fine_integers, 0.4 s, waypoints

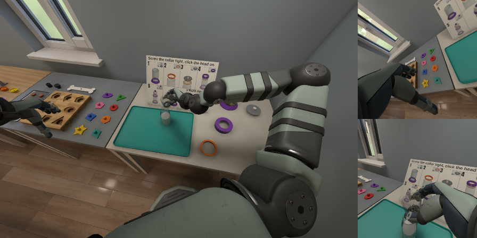R 519 -108 207, 37 63 -68, 90 -43 9, 38, tips 12 13 104, 20 64 105, 5 63 105, -8 36 47. L 462 280 299, 0 -1 -100, -100 0 0, 81, tips 13 10 103, 18 -89 104, 3 -89 105, -11 -90 102. Base. Head -20 54. Camera 122 -24 612, 55 -20 -81, -34 -94 0
51910,-10823,20701,-21678,-14295,-10170,3794,1216,1314,10426,1973,6413,10547,497,6323,10537,-821,3571,4653,46230,27970,29920,22181,-22192,110,8060,1262,1030,10331,1773,-8900,10427,338,-8950,10526,-1054,-9013,10209,0,0,0,-3496,9427

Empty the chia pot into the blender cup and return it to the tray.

52390,-20521,24136,-21733,-14282,-10152,2318,1281,2397,10259,1980,5853,10515,492,5847,10430,-816,3481,4728,46253,27995,29903,22211,-22208,-6,8060,1262,1030,10331,1773,-8900,10427,338,-8949,10526,-1054,-9013,10209,-25,-16,-3,-3495,9424
